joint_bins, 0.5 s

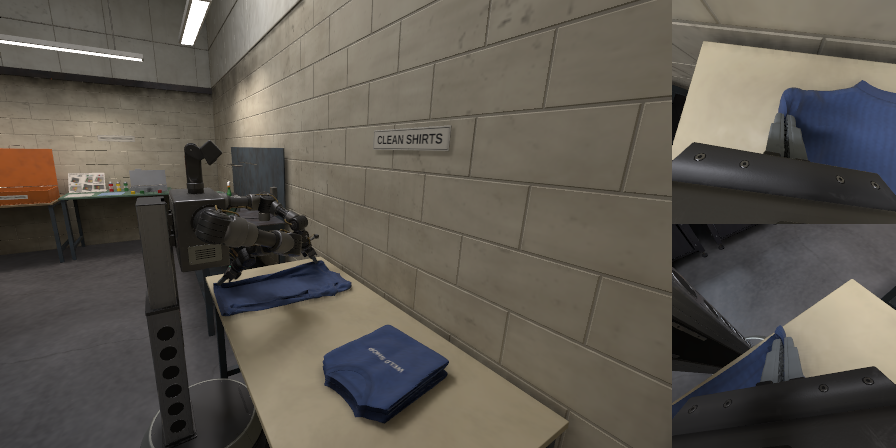R joints 68 -13 -112 101 -38 1 -137, 143 183 43, -59 42 -69, 47 87 13, 4. L joints 87 14 -115 75 -58 -29 -33, 688 180 66, 52 16 -84, -2 -98 -20, 3. Torso joints 763. Base. Camera -89 -1366 722, 50 83 -24, 86 -51 2

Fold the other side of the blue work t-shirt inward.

124 143 126 143 139 120 114 12 126 99 126 106 105 126 136 0 128 128 128 128
